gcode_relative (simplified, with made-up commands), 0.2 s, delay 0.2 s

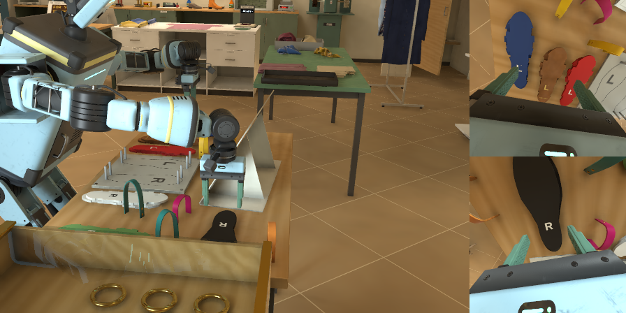R 636 -357 88, 0 1 -100, -100 0 0, 76. L 403 346 162, 1 -1 -100, 1 -100 1, 110. Base. Camera 793 -1459 636, -11 93 -35, 99 12 2

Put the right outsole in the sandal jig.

T1 G91 G1 X-0.1 Y-0.1 Z-0.8
T2 G91 G1 X-0.3 Y-0.9 Z-0.3
